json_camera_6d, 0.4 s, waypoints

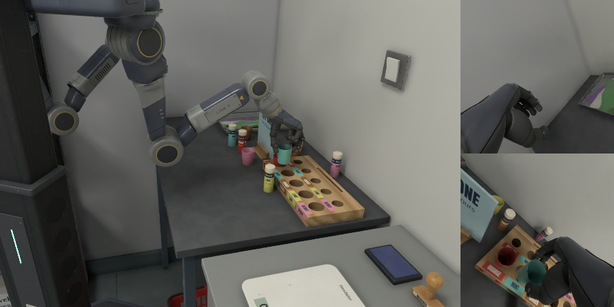R 168 -16 1124, -1 92 39, 94 -12 32, 38, tips 15 19 124, 23 72 125, 6 72 125, -10 42 56, -22 42 51. L -258 -302 1380, 29 66 70, -21 75 -62, 28, tips 15 -25 125, 21 -68 126, 4 -68 125, -12 -69 121, -27 -71 109. Base. Camera 1451, 3 -90 -44
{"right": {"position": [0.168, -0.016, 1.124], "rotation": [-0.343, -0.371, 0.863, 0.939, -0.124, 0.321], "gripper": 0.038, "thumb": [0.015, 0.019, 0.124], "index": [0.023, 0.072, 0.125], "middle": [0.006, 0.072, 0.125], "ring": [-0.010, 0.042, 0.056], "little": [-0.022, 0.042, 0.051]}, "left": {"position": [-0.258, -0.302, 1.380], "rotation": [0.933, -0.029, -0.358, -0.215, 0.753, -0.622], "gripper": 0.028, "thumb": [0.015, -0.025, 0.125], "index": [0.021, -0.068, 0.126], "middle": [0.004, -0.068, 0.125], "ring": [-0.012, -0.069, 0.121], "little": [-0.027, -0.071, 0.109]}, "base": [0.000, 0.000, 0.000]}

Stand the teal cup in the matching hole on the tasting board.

{"right": {"position": [0.182, 0.010, 1.134], "rotation": [-0.359, -0.367, 0.858, 0.933, -0.132, 0.334], "gripper": 0.024, "thumb": [0.016, 0.030, 0.122], "index": [0.023, 0.067, 0.124], "middle": [0.006, 0.066, 0.123], "ring": [-0.011, 0.042, 0.057], "little": [-0.022, 0.042, 0.051]}, "left": {"position": [-0.258, -0.302, 1.380], "rotation": [0.933, -0.029, -0.358, -0.215, 0.753, -0.622], "gripper": 0.028, "thumb": [0.015, -0.025, 0.124], "index": [0.021, -0.069, 0.126], "middle": [0.004, -0.068, 0.125], "ring": [-0.012, -0.069, 0.121], "little": [-0.027, -0.071, 0.109]}, "base": [0.000, 0.000, 0.000]}
